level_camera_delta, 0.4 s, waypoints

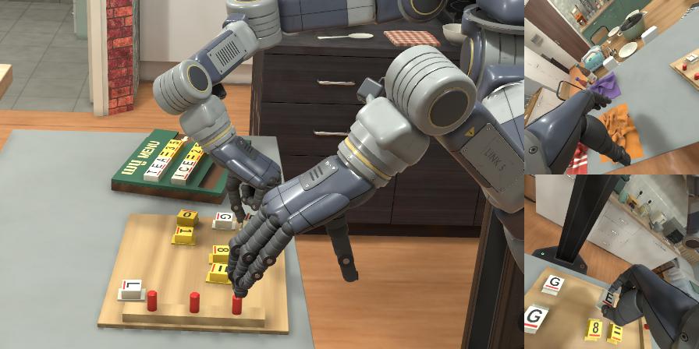R 20 631 1226, 1 100 0, 98 -1 -21, 13, tips 15 27 124, 15 64 125, 7 44 68, -10 40 60, -21 40 54. L 58 468 785, 0 100 0, 99 0 14, 96, tips 15 12 123, 21 -106 124, 4 -106 125, -13 -107 122, -28 -104 102. Base. Camera 716, 2 41 91, 100 -5 0

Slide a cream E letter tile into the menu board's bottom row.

R493492576500558500487t501512497i502488496m500500496r500501497l500500498 L500500501 B500500500
